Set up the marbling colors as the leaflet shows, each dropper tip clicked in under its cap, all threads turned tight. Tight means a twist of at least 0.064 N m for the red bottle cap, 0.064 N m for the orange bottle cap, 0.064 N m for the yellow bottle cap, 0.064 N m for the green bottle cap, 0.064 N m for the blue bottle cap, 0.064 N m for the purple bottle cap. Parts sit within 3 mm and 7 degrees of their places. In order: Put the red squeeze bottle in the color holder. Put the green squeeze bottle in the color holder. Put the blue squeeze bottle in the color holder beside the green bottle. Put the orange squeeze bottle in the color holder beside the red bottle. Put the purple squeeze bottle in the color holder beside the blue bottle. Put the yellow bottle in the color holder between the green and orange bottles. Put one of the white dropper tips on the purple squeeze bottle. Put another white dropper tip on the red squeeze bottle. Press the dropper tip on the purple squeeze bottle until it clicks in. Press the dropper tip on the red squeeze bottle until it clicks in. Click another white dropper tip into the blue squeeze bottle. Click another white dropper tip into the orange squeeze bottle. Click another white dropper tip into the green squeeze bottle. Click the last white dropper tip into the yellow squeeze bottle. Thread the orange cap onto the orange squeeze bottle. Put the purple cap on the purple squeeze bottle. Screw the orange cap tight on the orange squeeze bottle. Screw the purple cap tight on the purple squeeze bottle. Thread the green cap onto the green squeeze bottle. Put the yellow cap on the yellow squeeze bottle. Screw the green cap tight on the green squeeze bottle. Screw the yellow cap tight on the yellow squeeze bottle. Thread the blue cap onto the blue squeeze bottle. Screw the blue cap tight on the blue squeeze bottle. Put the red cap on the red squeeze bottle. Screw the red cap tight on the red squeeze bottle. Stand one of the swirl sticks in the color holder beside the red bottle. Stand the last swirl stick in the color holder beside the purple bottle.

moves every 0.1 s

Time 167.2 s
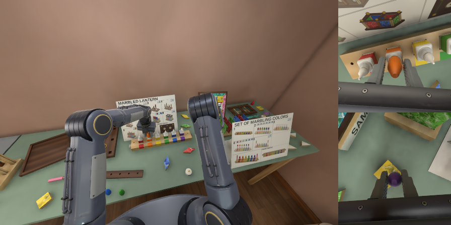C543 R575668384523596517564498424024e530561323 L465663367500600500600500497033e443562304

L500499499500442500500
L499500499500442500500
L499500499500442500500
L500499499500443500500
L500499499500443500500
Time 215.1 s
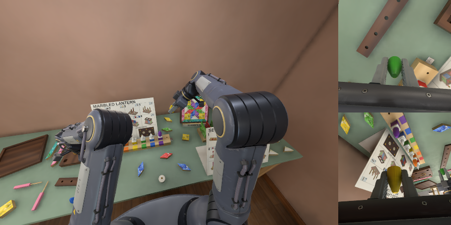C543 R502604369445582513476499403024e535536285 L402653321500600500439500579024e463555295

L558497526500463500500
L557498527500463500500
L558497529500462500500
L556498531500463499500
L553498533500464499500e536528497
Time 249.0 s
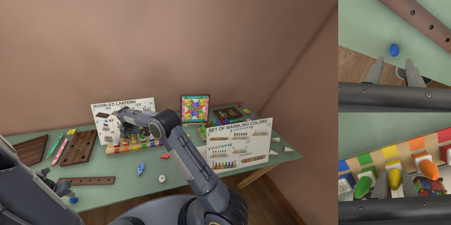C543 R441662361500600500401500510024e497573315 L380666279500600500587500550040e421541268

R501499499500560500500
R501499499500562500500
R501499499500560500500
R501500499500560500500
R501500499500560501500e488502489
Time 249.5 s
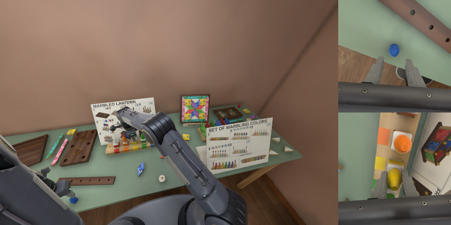C543 R441663361500600500465500594024e492573310 L380666279500600500587500550040e421541268

R501499499500561501500
R501499499500559500500
R500499499500560500500
R501500499500561500500
R501499499500561501500
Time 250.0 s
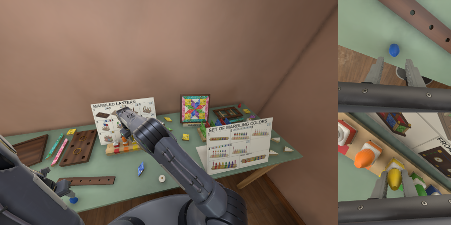C543 R441663361500600500567500574024e487574304 L380666279500600500587500550040e421541268

R501499499500560501500e489505490
R501499499500561501500
R500500499500560500500
R500500499500560500500
R501500499500560501500
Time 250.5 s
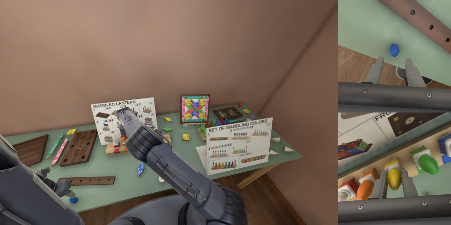C543 R441663361501600500597499474024e482577300 L380666279500600500587500550040e421541268

R501499500500561501500
R501499500500561500500e490510492
R501499499500561500500
R501499499501559500500
R501500499501553500500
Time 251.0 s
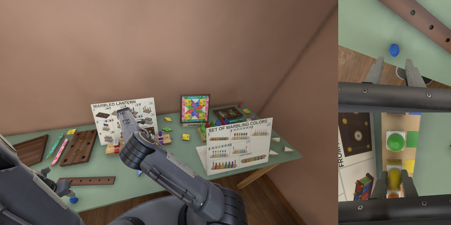C543 R441663361500600500523500403024e477581295 L380666279500600500587500550040e421541268

R501500499500544501500
R501500499500533501500
R501499499500524500500
R501499499500520500500
R501499499500519500500e496506497
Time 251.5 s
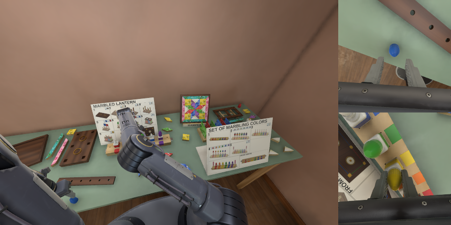C543 R441663361500600500470500404024e476583294 L380666279500600500587500550040e421541268

R501499499500519500500
R501499499500519500500
R501499499500519501500
R501499499500518501500
R501499499500514500500
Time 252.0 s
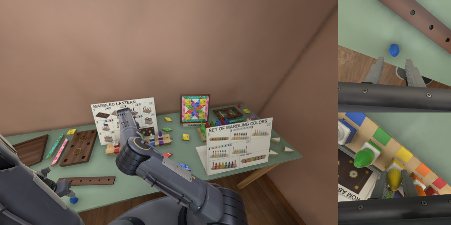C543 R441663361500600500441500419024e474584293 L380666279500600500587500550040e421541268

R501499499500509500500
R501499499500507501500
R501499499500499500500
hold
hold
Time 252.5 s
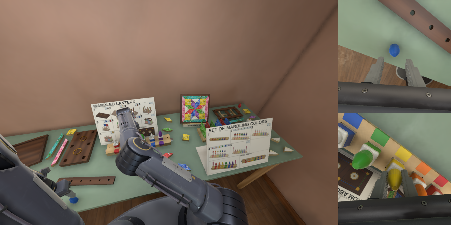C543 R441663361501600500438500422024e474585293 L380666279500600500587500550040e421541268

hold
hold
R501499500500500500516
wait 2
R502499499
hold
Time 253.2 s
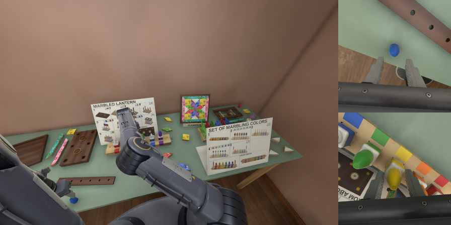C543 R441663361501600500438501422040e474585293 L380666279500600500587500550040e421541268

hold
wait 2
L500509501
L499520502
L498527501
L499528500
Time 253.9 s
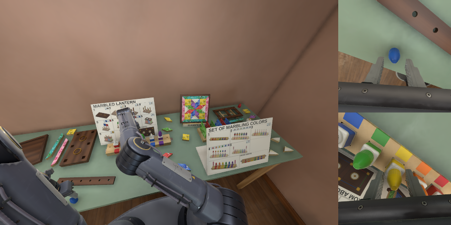C543 R441663361501600500438501422040e474585293 L379673280501600500587500550040e416545273

L501525499
L502519499
L502511499
hold
hold
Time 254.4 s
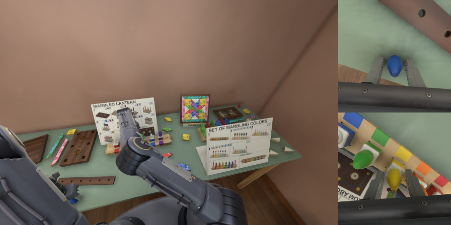C543 R441663361501600500438501422040e474585293 L380682280501600500587499550040e409551277

L501499500500500500481
hold
hold
hold
hold
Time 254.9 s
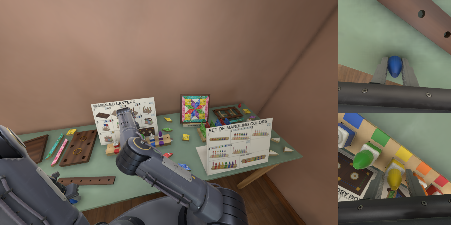C543 R441663361501600500438501422040e474585293 L380682280501600500587499550024e409551277

hold
hold
L501499499500500500494
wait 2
R501487499 L500487499500499501500
R501474499501499501500 L500476500500496501500
R504463501502494501500 L499472503500489500500
R508462503503488500500 L494474506500482500500
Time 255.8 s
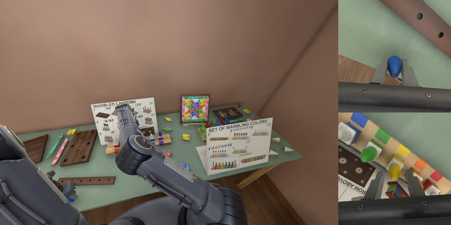C543 R441654361500600501441501419040e476580292 L379675281500600500583500556024e415546275

R516467509504483500500 L482473511500475500500e517498510
R526473515506478500500 L471471515500468500500e514504517
R539482523507475500500 L462472518500465500500e506511523
R547489527507475499500 L458476518500465500500e497517525
R550492529507476498500 L457482516500466500500e489521525
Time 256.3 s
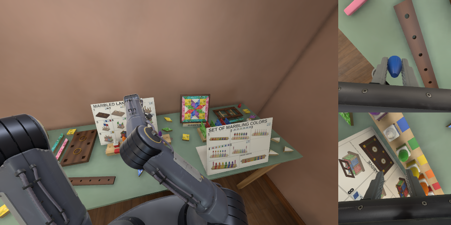C543 R456642371498599511476511404040e484568292 L363661289500600500540500591024e420549283

R544494526507477498500 L461489513501470500500e486522522
R532495520506482498500 L470495508501476500500
R519496513504488498500 L482498504500484500500
R509497506502493499500 L491498501500492501500
hold
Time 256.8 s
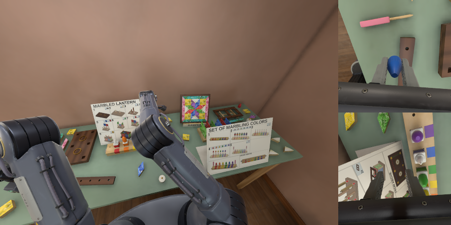C543 R470640380496598519504519402040e491562295 L349658293501600500504500600024e415557290

R501499499 L501499499
hold
hold
B500496500
B500488500
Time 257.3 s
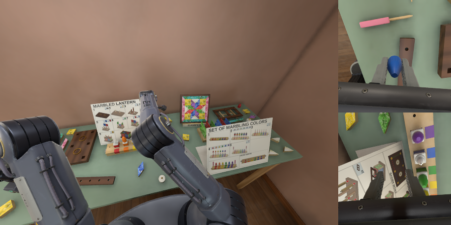C543 R471640380496598519505519402040e491562295 L349658293500600500504500600024e415557290

B500479500
B499470500
B499462500
B499454500
B499448500
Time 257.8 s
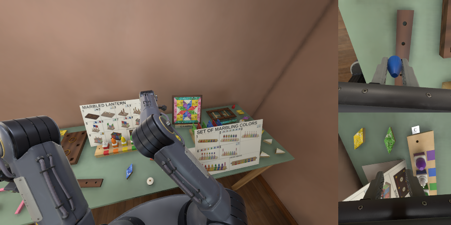C543 R471640380496598519505519402040e489562295 L349658293500600500504500600024e413557290

B499443500
B499438500
B499432500
B499429499
B499428499
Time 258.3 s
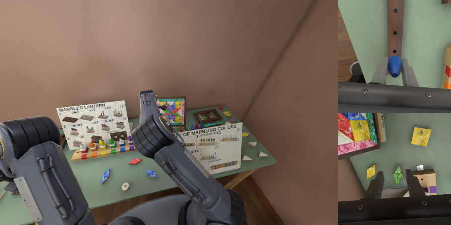C543 R471640380496598519505519402040e487562295 L349658293500600500504500600024e412557289

B499426500
B498427500
B498428500
B499431500
B499434500
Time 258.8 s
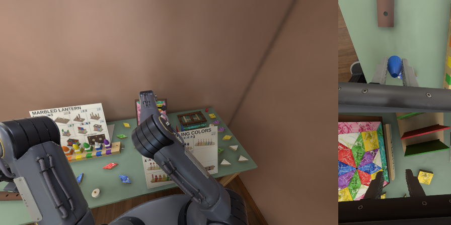C543 R470640380496598519505519402040e491562295 L349658293500600500504500600024e415557291

B499441499
B499446500
B499452500
B499459500
B500468499
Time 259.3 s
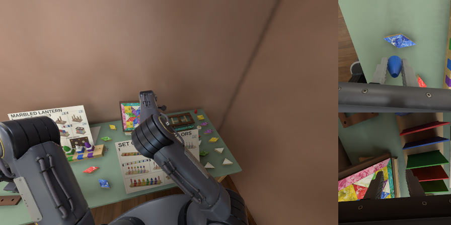C543 R470640380496598519505519402040e490562295 L348658293500600500504500600024e414557290

B500475500
B500484500
hold
hold
hold
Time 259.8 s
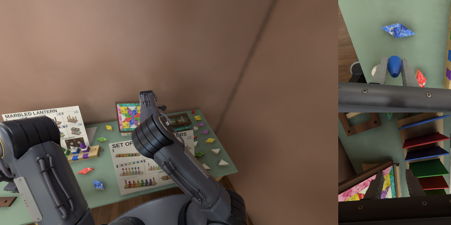C543 R470640380496598519505519402040e491562295 L349658293500600500504500600024e415557290

hold
L502498500
hold
hold
hold
R511499508502495499500 L503494511500492500500
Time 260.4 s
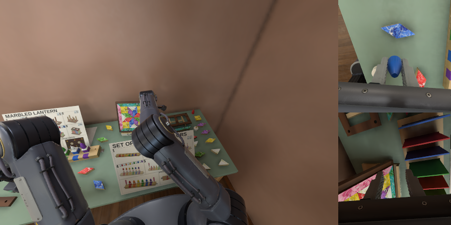C543 R470640380496598519505519402040e491562295 L349658293500600500504500600024e415557290

R522500517504489498500 L506489526500482500500
R535504526505482497500 L509487544500472500500
R543507530507478497500 L510488555500465500500
R550510532508475495500 L509489562500460500500e518526531
R551510530509475494500 L507491562501460500500e513530529
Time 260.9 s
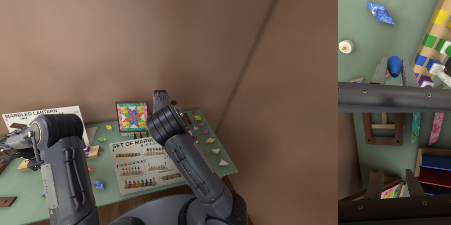C543 R488643393494596527537527411040e500560304 L352652316500600500454500589024e423564301

R553512530510474493500 L504494563501460500500
R554513530510473493500 L500498558501463500500
R553514529509474492500 L498501543501471500500
R553514528509475491500 L498502529501480500500
R553514528510475490500 L498501514501489500500
